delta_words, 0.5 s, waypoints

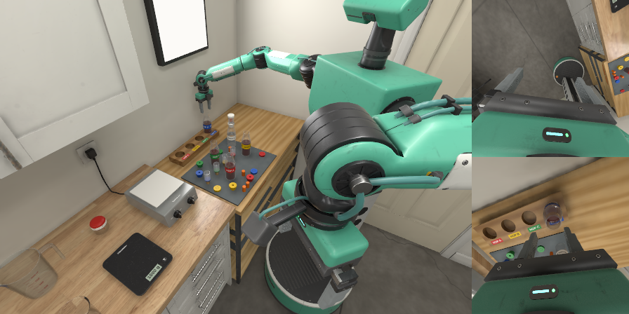R -203 713 1359, 0 100 0, 64 0 76, 56. L 100 342 173, 0 100 0, -30 0 95, 110. Base. Camera 932, -1 64 77, 100 1 0

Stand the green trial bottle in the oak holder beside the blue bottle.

R right 40 up 38 near 172 tipaway 0 L near 1 B500500500
